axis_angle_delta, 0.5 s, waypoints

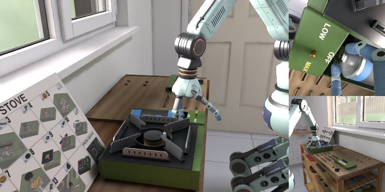R 367 365 66, 5 2 -100, 100 -1 5, 92, tips 0 -112 126, 25 11 144, -22 10 144. Base. Camera 292 1243 497, 22 -90 -37, -97 -22 -3

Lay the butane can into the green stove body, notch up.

position: 0.2 -0.2 -0.4; rotation: 0.15 -0.94 -0.32 1.5; gripper: 7.7; thumb: 0.0 0.0 0.0; index: -1.1 -0.1 -0.3; middle: 0.8 -0.1 -0.3
base: 0.0 0.0 0.0
